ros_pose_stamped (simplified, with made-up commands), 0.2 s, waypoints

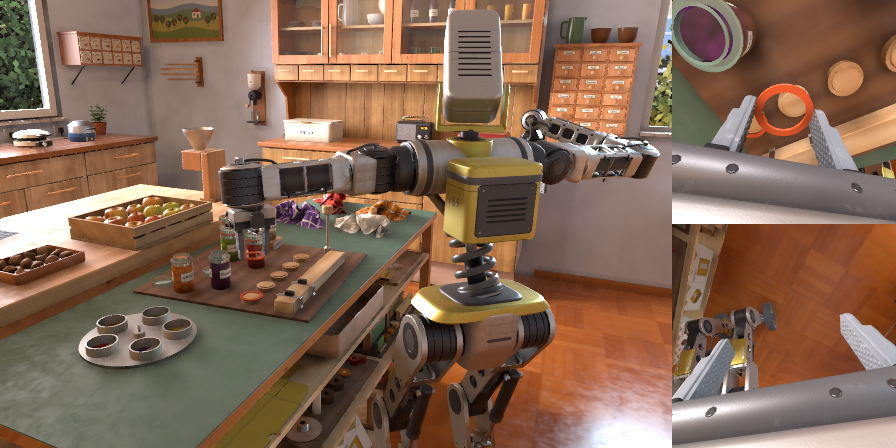R 295 -360 227, 0 0 -100, 0 -100 0, 110. L 283 467 108, 0 0 -100, 25 -97 0, 56. Base. Camera -998 619 555, 92 -27 -28, -28 -96 1
right_pose: {position: {x: 0.2950, y: -0.3599, z: 0.2274}, orientation: {x: 1.000, y: 0.000, z: 0.000, w: 0.000}}
right_gripper: {position: 0.1100}
left_pose: {position: {x: 0.2835, y: 0.4668, z: 0.1083}, orientation: {x: 0.992, y: 0.126, z: -0.001, w: 0.002}}
left_gripper: {position: 0.0563}
base: {forward: 0.0000, left: 0.0000, turn_left: 0.000}

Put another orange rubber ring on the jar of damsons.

right_pose: {position: {x: 0.2951, y: -0.3598, z: 0.2276}, orientation: {x: 1.000, y: 0.000, z: 0.000, w: 0.000}}
left_pose: {position: {x: 0.3024, y: 0.5007, z: 0.1353}, orientation: {x: 0.992, y: 0.126, z: -0.002, w: 0.002}}
left_gripper: {position: 0.0545}
base: {forward: 0.0000, left: -0.0001, turn_left: 0.000}
